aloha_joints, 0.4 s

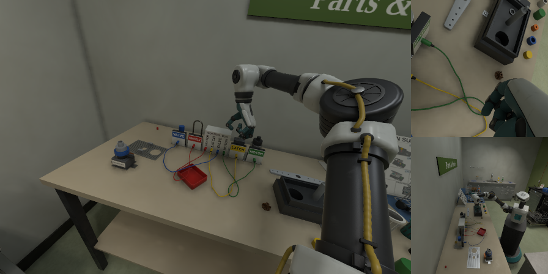R joints -5 129 62 -55 104 -46, 430 -526 220, 36 21 -91, -85 -34 -41, 21, tips 16 22 106, 17 71 107, 6 44 74, -10 40 66, -21 39 59. Torso joints 195. Base. Head -43 20. Camera 155 -69 464, 61 -64 -47, -67 -73 12
[-0.093, 2.254, 1.075, -0.964, 1.809, -0.809, 0.21, 0.016, 0.022, 0.106, 0.017, 0.071, 0.107, 0.006, 0.044, 0.074, -0.010, 0.040, 0.066, -0.021, 0.039, 0.059, 0.195, 0.000, 0.000, 0.000, -0.751, 0.348]

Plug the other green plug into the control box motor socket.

done
